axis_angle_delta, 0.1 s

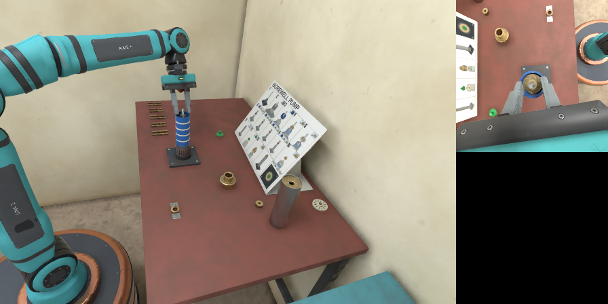R 470 335 211, 17 -37 -91, -91 -42 0, 33. Camera 559 -475 624, 9 81 -58, 99 -4 11

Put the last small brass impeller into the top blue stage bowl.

position: 0.0 0.0 0.4; rotation: -0.24 0.26 -0.93 0.3
